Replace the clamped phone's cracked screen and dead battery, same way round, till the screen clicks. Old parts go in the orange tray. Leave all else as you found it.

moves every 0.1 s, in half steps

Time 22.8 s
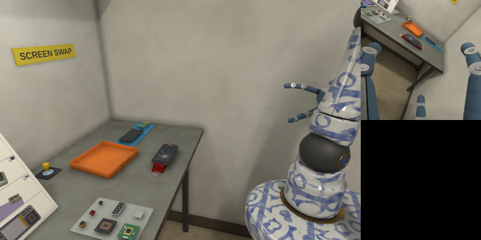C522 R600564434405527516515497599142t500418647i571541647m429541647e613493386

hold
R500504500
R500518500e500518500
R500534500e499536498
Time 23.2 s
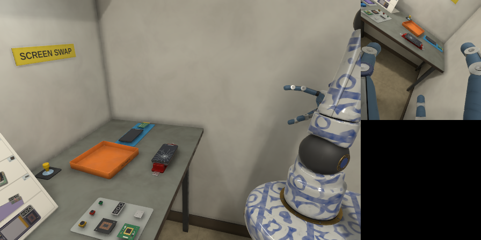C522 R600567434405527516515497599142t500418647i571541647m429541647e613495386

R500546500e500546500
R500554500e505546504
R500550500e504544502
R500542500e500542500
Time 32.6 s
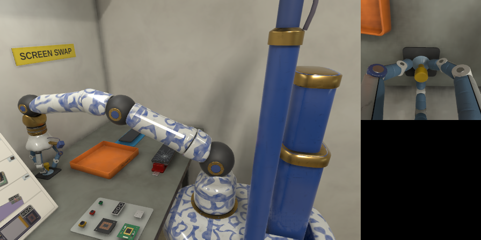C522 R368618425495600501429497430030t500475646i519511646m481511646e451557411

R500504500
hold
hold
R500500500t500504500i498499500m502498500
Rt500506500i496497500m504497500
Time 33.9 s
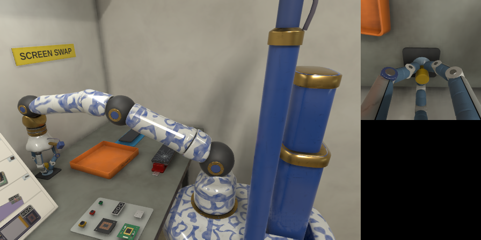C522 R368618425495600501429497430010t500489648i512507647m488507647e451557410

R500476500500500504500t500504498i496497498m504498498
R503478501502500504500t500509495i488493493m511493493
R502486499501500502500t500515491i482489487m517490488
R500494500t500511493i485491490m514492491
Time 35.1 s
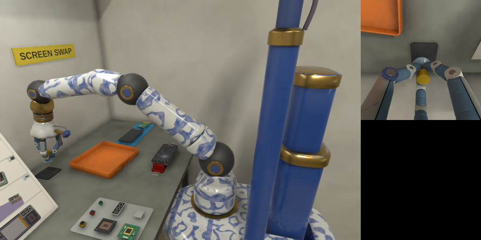C522 R373603427481598504430489430006t500491646i511507647m490506647e462540410

R574454514508500534500t500513493i483490489m516491490
R590472517507500525500t500514492i482489488m518490488
R603484520507500516500i481489487m519490487
R606494523506500504500t500515492
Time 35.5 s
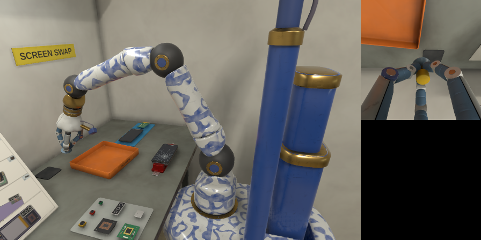C522 R392597431463593509433481429006t500491646i511506646m490506646e489519406

R607498525503502497500m518490488
R605500526501502493500
R605500526502500490500
R607502525502500490500
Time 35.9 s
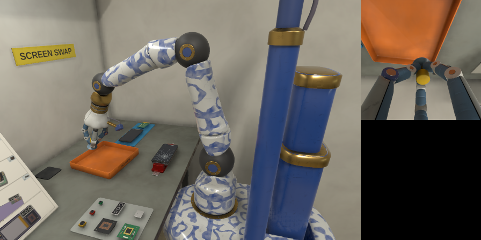C522 R415597437466593512432484429006t500491646i511506646m490506646e506512403

R605502526502502490500
R607500525502502490500
R605500526504500489500
R605500526504500489500
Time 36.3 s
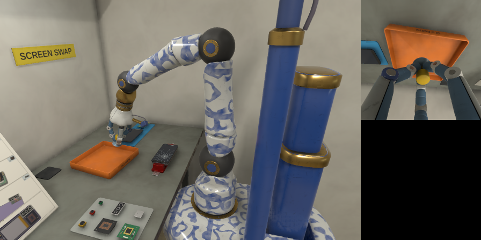C522 R438597442471595515431490429006t500491646i511506646m490506646e522510399

R605500526504502489500
R605500526501502488500
R605500526503502486500
R602500527501502482500
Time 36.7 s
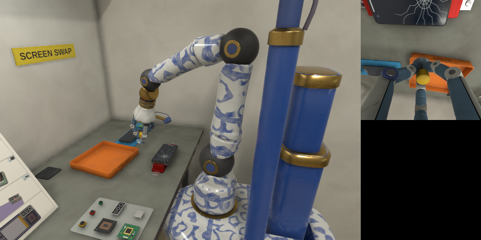C522 R460597448478596517429496430006t500491646i511506646m490506646e535510393

R600498528497502479500
R595498526494502481500
R587498525494500485500
R564500518495500489500
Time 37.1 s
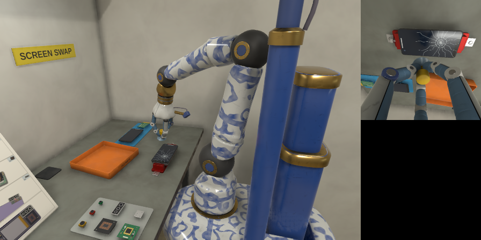C522 R480597453487598514429501430006t500491646i511506646m490506646e542511389

R541500513
R518500507t500512493i483491489m516493490
Rt500510495i486493491m513494492
R500500500
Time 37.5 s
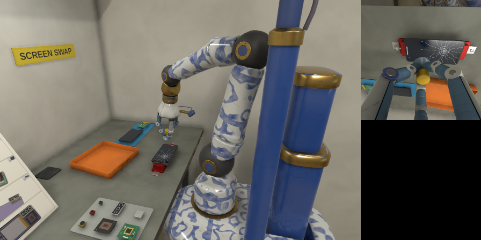C522 R484597454490599514429502430006t500491646i511507646m490506646e543512389

hold
hold
R500504504497500499500
R501510508493500499500
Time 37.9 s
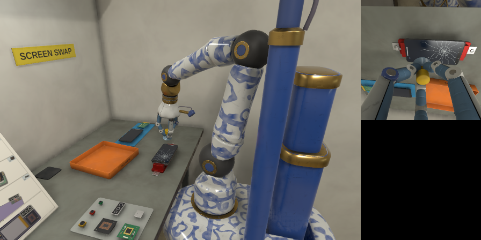C522 R484598455490599512428502430006t500491646i511507646m490506646e542511389

R500522515488502497500
R501534522482502495500
R500542526477500493500
R502544525477500493500
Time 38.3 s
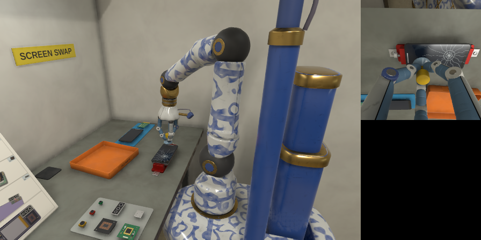C522 R484604458494600500428496431006t500491646i511507646m490506646e531510397

R502542519485502496500
R501536508493502499500
R501526502
R500516500
